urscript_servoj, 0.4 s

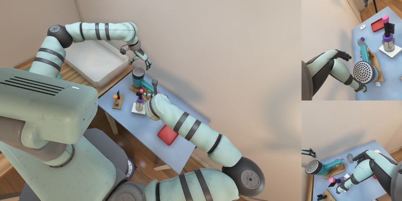R joints 111 65 -79 134 -132 82 -40, 440 -42 291, 20 73 -65, 69 -57 -43, 60, tips 13 -10 103, 13 87 104, 5 37 63. L joints 97 60 -75 85 130 -79 7, 566 154 245, -9 15 -98, -50 85 18, 81, tips 12 9 103, 18 -89 103, 4 -92 103. Torso joints 229. Base. Camera 128 -181 835, 45 21 -87, 61 -78 13
servoj([1.9292, 1.1405, -1.3860, 2.3317, -2.2991, 1.4326, -0.6964]) # right
rq_move(66) # right
set_thumb([0.013, -0.010, 0.103]) # right
set_index([0.013, 0.087, 0.104]) # right
set_middle([0.005, 0.037, 0.063]) # right
servoj([1.6991, 1.0537, -1.3019, 1.4795, 2.2652, -1.3794, 0.1252]) # left
rq_move(0) # left
set_thumb([0.012, 0.009, 0.103]) # left
set_index([0.018, -0.089, 0.103]) # left
set_middle([0.004, -0.092, 0.103]) # left
set_torso([0.229])
set_base([0.000, 0.000, 0.0000])

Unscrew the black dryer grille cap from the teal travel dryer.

servoj([1.9289, 1.1400, -1.3862, 2.3307, -2.2989, 1.4323, -0.6969]) # right
rq_move(65) # right
set_index([0.012, 0.089, 0.104]) # right
servoj([1.6547, 1.0325, -1.2756, 1.4523, 2.2924, -1.3974, 0.0002]) # left
set_thumb([0.013, 0.015, 0.101]) # left
set_index([0.018, -0.092, 0.102]) # left
set_middle([0.003, -0.092, 0.103]) # left
